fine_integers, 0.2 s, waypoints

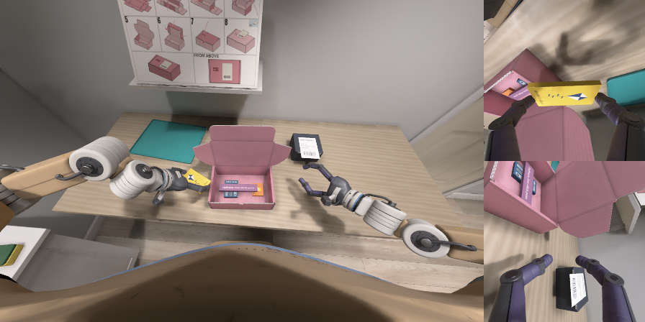R 368 -225 964, 73 57 -38, 53 -12 84, 36, tips 0 -27 146, 0 26 146. L 353 169 952, 44 -30 -85, 55 83 -1, 95, tips 0 57 146, 0 -55 146. Base. Head 0 56. Camera 86 -1 1471, 56 0 -83, 0 -100 0
36848,-22492,96377,14941,18884,15742,3588,0,-2686,14596,0,2562,14646,35283,16857,95241,7467,24923,-2212,9512,0,5690,14604,0,-5483,14639,0,0,0,25,9780

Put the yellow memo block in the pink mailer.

36776,-22508,96387,14923,18885,15749,3592,0,-2723,14609,0,2583,14650,35284,10959,95103,8568,24633,-2522,8031,0,4857,14658,0,-4229,14768,0,-5,0,33,9779
